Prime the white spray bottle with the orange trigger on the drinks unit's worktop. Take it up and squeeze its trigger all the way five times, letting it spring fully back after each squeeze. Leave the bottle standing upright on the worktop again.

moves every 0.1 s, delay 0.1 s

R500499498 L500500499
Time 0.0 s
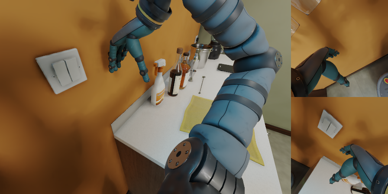C537 R489534327500600500415500553096t515488623i521606624m504606625r487607622l472604602e565523315 L427644220500600500585500447096t515512623i521394624m504394625r487393622l472396602e488607155

R500498498
R500495499e500496500 L500501499e502495500
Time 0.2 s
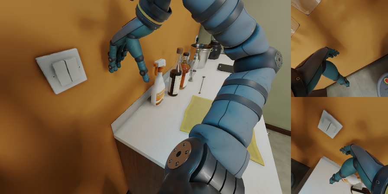C537 R489533327500600500415500553096t515488623i521606624m504606625r487607622l472604602e564523315 L427644220500600500585500447096t515512623i521394624m504394625r487393622l472396602e488607155

R501491499e500492501 Le503490500
R501488499e500489501 Le504486500
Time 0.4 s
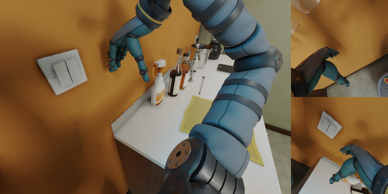C537 R488536323500600500414500551096t515488623i521606624m504606625r487607622l472604602e563527313 L427648216500600500586500449096t515512623i521394624m504394625r487393622l472396602e490610152

R500485498e500485500 Le504484500
R500483498e500483500 Le504482501
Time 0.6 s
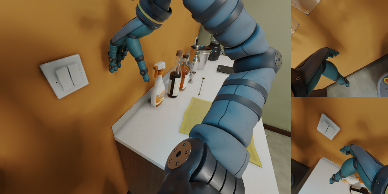C538 R489535327500600500414500552096t515488623i521606624m504606625r487607622l472604602e564526316 L428650220500600500585500448096t515512623i521394624m504394625r487393622l472396602e491609156

R500481498e500482500 Le504481501
R500481498e500482500 Le503481501
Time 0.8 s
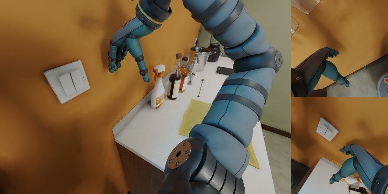C537 R488535325500600500414500552096t515488623i521606624m504606625r487607622l472604602e563524314 L427655218500600500586500448096t515512623i521394624m504394625r487393622l472396602e491607154

R500483498e500483500 Le503483502
R501485499e500486500 Le502485502
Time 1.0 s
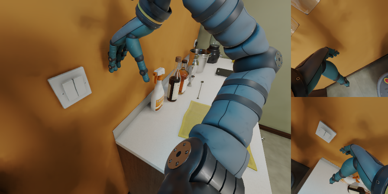C538 R488533326500600500415500552096t515488623i521606624m504606625r487607622l472604602e564524315 L427656219500600500585500448096t515512623i521394624m504394625r487393622l472396602e491607155

R501487499e500488500 L500499499e501488501
R500491498e500492500 Le501492501
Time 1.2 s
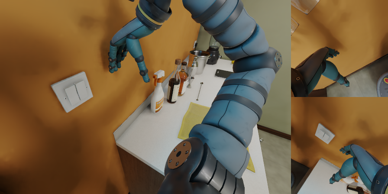C537 R488535327500600500415500552096t515488623i521606624m504606625r487607622l472604602e563525316 L426662220500600500585500448096t515512623i521394624m504394625r487393622l472396602e490608157

R500495498
hold
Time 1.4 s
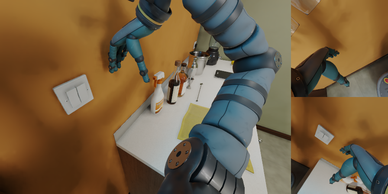C537 R488536327500600500415500552096t515488623i521606624m504606625r487607622l472604602e563526316 L426664220500600500585500448096t515512623i521394624m504394625r487393622l472396602e490609157

hold
hold
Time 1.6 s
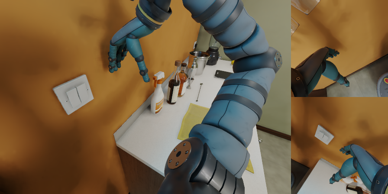C537 R488536327500600500415500552096t515488623i521606624m504606625r487607622l472604602e563526316 L426664220500600500585500448096t515512623i521394624m504394625r487393622l472396602e490609157

R500499499500500501500
R501495502499502505500t500503501i500498501m500499500r500498500l500499501
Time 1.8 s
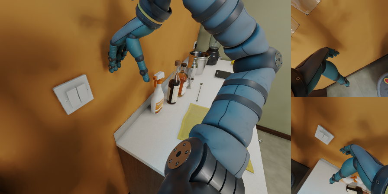C537 R488536327499600500415500552096t515488623i521606624m504606625r487607622l472604602e563526316 L426664220500600500585500448096t515512623i521394624m504394625r487393622l472396602e490609157

R503491507496505509500t500508502i500496501m500498500
R506489513494509514500t500503501i500499500m500499500r500499500
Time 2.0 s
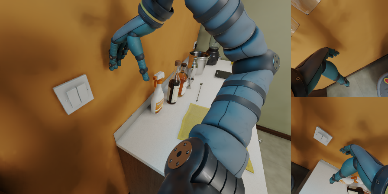C537 R488534329493600497417496555096t515491624i521603625m504605625r487605622l472603603e564529317 L426664220500600500585500448096t515512623i521394624m504394625r487393622l472396602e491609157

R508489517493511518500t500499500m500499500
R509494515493510516500t500496499
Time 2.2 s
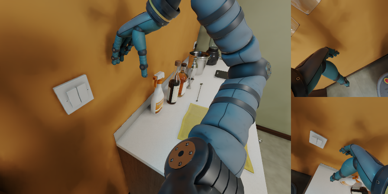C537 R490531331478597493424488563096t515492624i521604625m504605625r487605622l472603603e564536318 L426663219500600500585500447096t515512623i521394624m504394625r487393622l472396602e489609155

R508499512495508513500e470545531
R506500510496508511500e455544532
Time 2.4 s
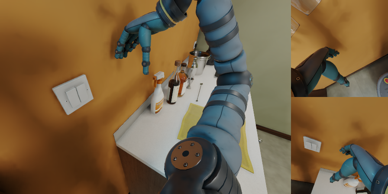C537 R490531335468594490429482568096t515490624i521604624m504605625r487605622l472603603e557547327 L426664220500600500585500448096t515512623i521394624m504394625r487393622l472396602e490609157

R506502510495508510500e465533519 Le500499499
R509504510495508510500e485526506 Le499500500
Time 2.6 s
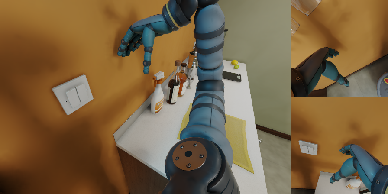C537 R491531338459590489435479573096t515489624i521604624m504605625r487605622l472603603e548555332 L426664220500600500585500448096t515512623i521394624m504394625r487393622l472396602e490609157

R512507510496508509500e498524499
R513507510496508509500e501522497
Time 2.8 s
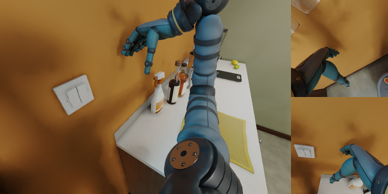C537 R494532340451587488441477578096t515489624i521604624m504605625r487605622l472603603e548560332 L426664220500600500585500448096t515512623i521394624m504394625r487393622l472396602e491609156

R512508511495509510500e498524497
R516514515494512514500e496534494
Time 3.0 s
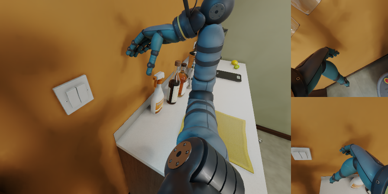C537 R496534343444582489449476582096t515489624i521604624m504605625r487605622l472603603e547566331 L426664220500600500585500448096t515512623i521394624m504394625r487393622l472396602e490609157

R521521520492516517500e494545489 L500500499
R526527523491518518500e494549483
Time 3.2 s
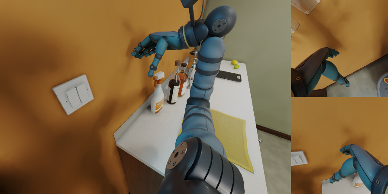C537 R500539348432573491462476589096t515489624i521604624m504605625r487605622l472603603e546576329 L426664220500600500585500448096t515512623i521394624m504394625r487393622l472396602e490609157

R527531523491518518500e498549476
R527534522492519518500e503548468
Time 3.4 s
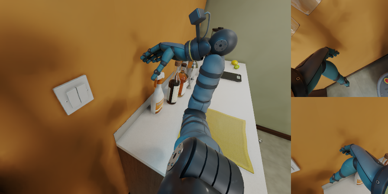C538 R506547353421562496478478595096t515489624i521604624m504605625r487605622l472603603e546588323 L428665219500600500585500448096t515512623i521394624m504394625r487393622l472396602e492610156

R528535522493520517500e506545461
R528537523493520517500e500541460
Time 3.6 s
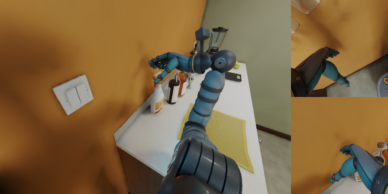C537 R511553360414551506497482598096t515489624i521604624m504605625r487605622l472603603e546597315 L426664220500600500585500448096t515512623i521394624m504394625r487393622l472396602e490609156

R527538523494520517500
R526539523495521516500
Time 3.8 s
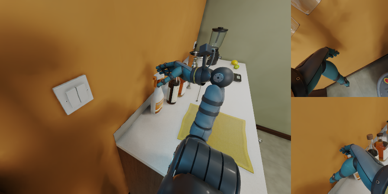C537 R516559364410542515510486599096t515489624i521604624m504605625r487605622l472603603e546601311 L426664220500600500585500448096t515512623i521394624m504394625r487393622l472396602e490609157

R524538523495521516500
R522537522495521516500
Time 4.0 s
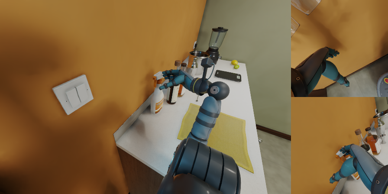C537 R523569372409529531531494595096t515489624i521604624m504605625r487605622l472603603e537612300 L426664220500600500585500448096t515512623i521394624m504394625r487393622l472396602e490609157

R520536522496521516500e462516480
R517532520498521515500
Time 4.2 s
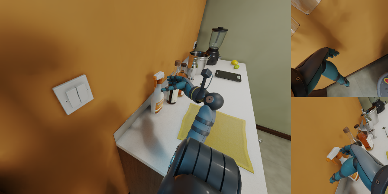C537 R528577377413519545546502589096t515489624i521604624m504605625r487605622l472603603e530615296 L426664220500600500585500448096t515512623i521394624m504394625r487393622l472396602e490609157

R513526518499519513500
R508519514499515510500
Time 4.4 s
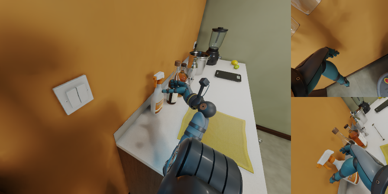C538 R532585382419510557558508581096t515489624i521604624m504605625r487605622l472603603e523618292 L428665219500600500586500448096t515512623i521394624m504394625r487393622l472396602e492610156

R505512509499510508500
R503505504500505504500
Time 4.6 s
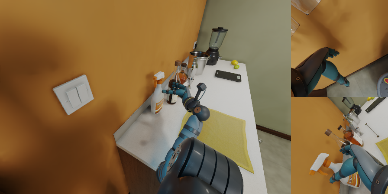C538 R533587384423506563564513576096t515489624i521604624m504605625r487605622l472603603e519618291 L428665219500600500586500448096t515512623i521394624m504394625r487393622l472396602e492610156

hold
hold
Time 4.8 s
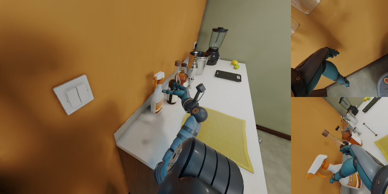C537 R533587385424505565565513575096t515489624i521604624m504605625r487605622l472603603e517617292 L426664220500600500585500448096t515512623i521394624m504394625r487393622l472396602e491609157

hold
hold
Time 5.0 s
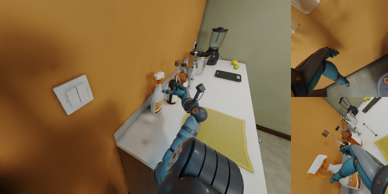C538 R534588385424505564565513575096t515489624i521604624m504605625r487605622l472603603e518618291 L428665219500600500586500448096t515512623i521394624m504394625r487393622l472396602e492610156

hold
R501498497
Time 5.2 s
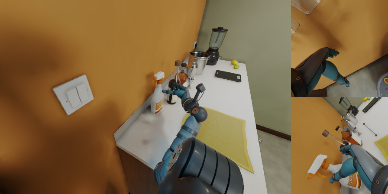C538 R534588385424505564565513575096t515489624i521604624m504605625r487605622l472603603e518618291 L428665219500600500586500448096t515512623i521394624m504394625r487393622l472396602e492610156

hold
R500498498
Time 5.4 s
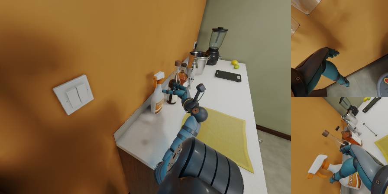C537 R533587385424505565565513575096t515489624i521604624m504605625r487605622l472603603e517617292 L426664220500600500585500448096t515512623i521394624m504394625r487393622l472396602e490609157

hold
hold
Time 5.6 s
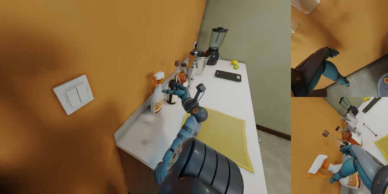C538 R534587385424505564564513575096t515489624i521604624m504605625r487605622l472603603e518618291 L428665219500600500585500448096t515512623i521394624m504394625r487393622l472396602e492610156

R497497498t500502501i500494501m500497500r500497500
R492495498500499500500t500505501i500492501m500495500r500492500l500495502
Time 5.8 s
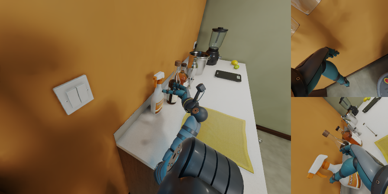C538 R533587384424505564565513575096t515490624i521603625m504604625r488604622l472603603e518618291 L428665219500600500585500448096t515512623i521394624m504394625r487393622l472396602e492610156

R487494499500497500500i500493501m500495500r500495500l500493504e494499503
R484493500500496500500t500506500i500496500m500495500r500495500
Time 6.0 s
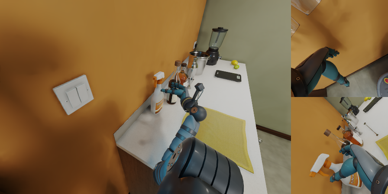C538 R530586384422505563563513577090t515494624i521597625m504600625r488599622l472599605e517618292 L428665219500600500585500448096t515512623i521394624m504394625r487393622l472396602e492610156

R482494502500496500500m500495500r500496500
R482495505500496500500i500501500m500499500
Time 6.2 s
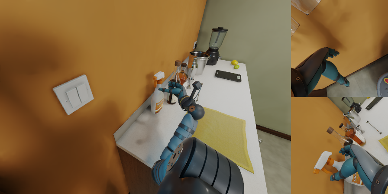C537 R526583386421506561561513578084t515497624i521595625m504597625r488597622l472596606e515616293 L426664220500600500585500448096t515512623i521394624m504394625r487393622l472396602e490609157

R482497507t500507501i500495500m500497500
R484498508t500501500i500499500e489497505
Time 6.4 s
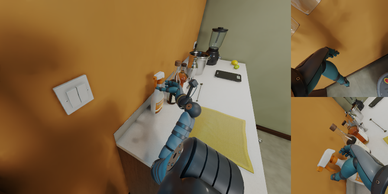C537 R523583387420506559559513579083t515498624i521596625m504597625r488595622l472596607e514616294 L426664220500600500585500448096t515512623i521394624m504394625r487393622l472396602e490609157

R487499507e490497504
R491499505e494498502
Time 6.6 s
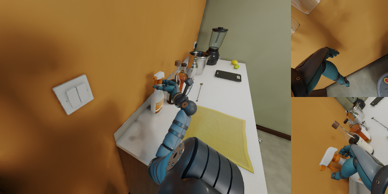C537 R519583389420506559559513579078t515500625i521593625m504595625r488595622l472596607e512615295 L426664220500600500585500448096t515512623i521394624m504394625r487393622l472396602e490609157

R496499501e497499501
Re499500500
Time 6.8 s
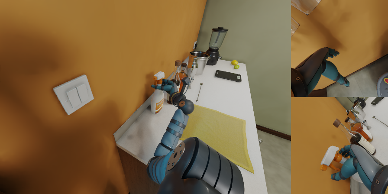C537 R517583390420506559559513579080t515499624i521594625m504595625r488595622l472596607e511615296 L426664220500600500585500448096t515512623i521394624m504394625r487393622l472396602e491609157

hold
hold
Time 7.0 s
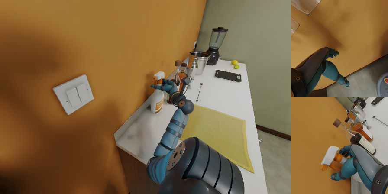C537 R517583390420506559559513579080t515499624i521594625m504595625r488595622l472596607e511615296 L426664220500600500585500448096t515512623i521394624m504394625r487393622l472396602e491609157

R500500499
hold
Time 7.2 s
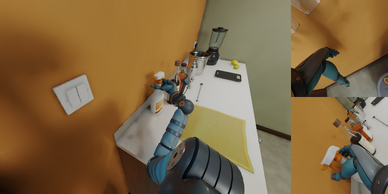C537 R517583390420506559559513579080t515499624i521594625m504595625r488595622l472596607e510615296 L426664220500600500585500448096t515512623i521394624m504394625r487393622l472396602e491609157

R501498498t500506500i500495500m500494500r500495500l501497501
R501497498t500512500i500489500m500489500r500489500l501492503
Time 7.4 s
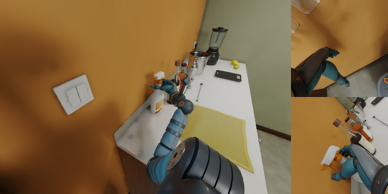C537 R517583390420506559559513579080t515499624i521594625m504594625r488595622l472596607e510615295 L426664220500600500585500448096t515512623i521394624m504394625r487393622l472396602e491609157

R501497499t500504500i500498500m500499500r500494500l501494502
Rt500508500i500496500m500498500r500494500l500493501
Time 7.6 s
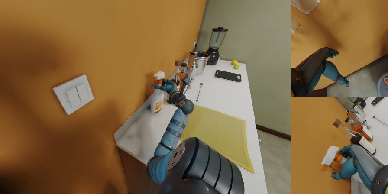C537 R517582390420506559559513579065t515507624i521587625m504587625r488588622l473590609e511615296 L426664220500600500585500448096t515512623i521394624m504394625r487393622l472396602e491609157

R500498498t500512500i500494500m500497500r500499500l500495500
R500497498r500499500
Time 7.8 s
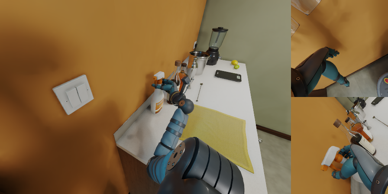C537 R517582390420506559559513579065t515508624i521587626m504589625r488587622l473587609e511615296 L426664220500600500585500448096t515512623i521394624m504394625r487393622l472396602e490609157

Rt501511500i500494500m500495500r500499500
Rt501511499i500494500m500496500r500498500l500498501
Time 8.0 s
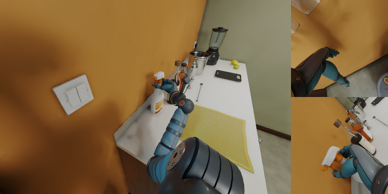C537 R517582390420506559559513579059t514510625i521584626m504585625r487588622l473586609e511615296 L426664220500600500585500448096t515512623i521394624m504394625r487393622l472396602e490609157

Rt502511499l500497501
Rl500498501
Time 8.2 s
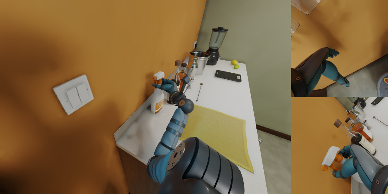C537 R517582390420506559559513579058t514511625i521584626m504584626r487587622l473586609e511615296 L426664220500600500585500448096t515512623i521394624m504394625r487393622l472396602e491609157

Rr500498500l500499500
hold
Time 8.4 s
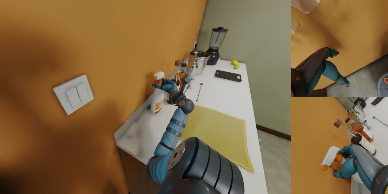C537 R517582390420506559559513579058t514511624i521584626m504584626r487587622l473586609e511615296 L426664220500600500585500448096t515512623i521394624m504394625r487393622l472396602e491609157

R501496498t502509500i500496500m500498500l499500500
R501491498t501508500m500499500l500499500
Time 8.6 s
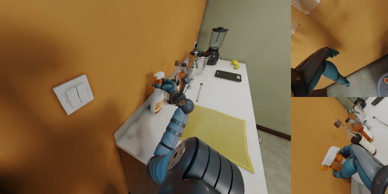C537 R517582390420506559559513579058t514511624i521584626m504584626r487587622l473586609e511615296 L426664220500600500585500448096t515512623i521394624m504394625r487393622l472396602e491609157

R500485498t502507500i500497500
R500479498501499501500t504506500
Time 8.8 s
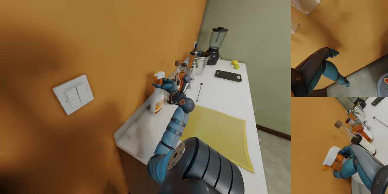C537 R517579390420506559559514579058t513511625i520584626m504585626r487587622l473585609e511614297 L426664220500600500585500448096t515512623i521394624m504394625r487393622l472396602e491609156

R500475497e501493514
R501474497501500500500e500492515
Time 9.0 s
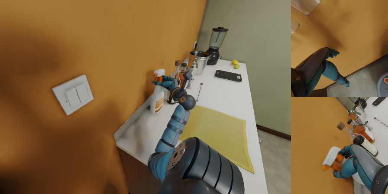C537 R517575390419506558559514580059t513511625i520584626m504585626r487587622l473585609e512613300 L426663219500600500585500448096t515512623i521394624m504394625r487393622l472396602e491609156

R501477498t504505500r500499500
R500484498
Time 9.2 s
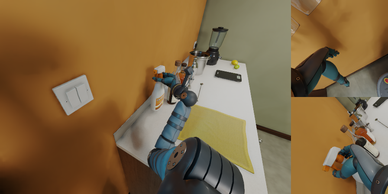C537 R517570390419506559559513580059t515510625i520584626m504585626r487588622l473585609e512611303 L426664219500600500585500448096t515512623i521394624m504394625r487393622l472396602e491609156

R500490498t502505500i501498500
hold
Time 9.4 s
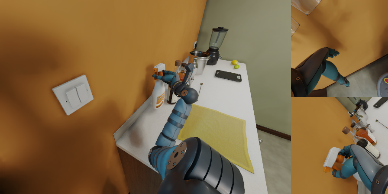C537 R517568390419506559559514580059t516510625i520584626m504585626r487588622l473585609e513611304 L426664219500600500585500448096t515512623i521394624m504394625r487393622l472396602e491609156

Rt500505500
R501497498i502498500
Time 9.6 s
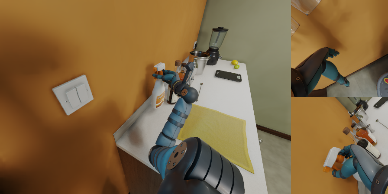C537 R517568390419506559559513580059t515510625i520584626m504585626r487588622l473585609e513611304 L426664219500600500585500448096t515512623i521394624m504394625r487393622l472396602e490609156

Rl499499500
Rt501514499i502494500m501496499l499498500
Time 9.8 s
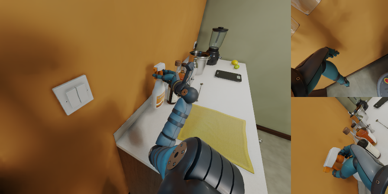C537 R517568390419505559559513580059t515510625i520584626m503585626r487588622l473585609e513611304 L426664219500600500585500448096t515512623i521394624m504394625r487393622l472396602e491609156

Rt502526496i501487499m501493499r500496500
Rt503536492i501482498m501490498r500494500l500496501
